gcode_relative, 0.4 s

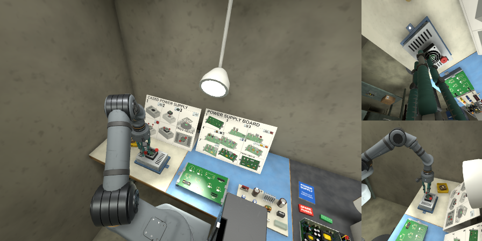R 426 -377 106, -1 0 -100, 2 -100 0, 30. Base. Camera -25 92 882, 32 -69 -65, -91 -42 0

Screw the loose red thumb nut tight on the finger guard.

G91 G1 X0.1 Y-0.1 Z-0.1 A-0.1 B-0.4 C47.2 S30.1
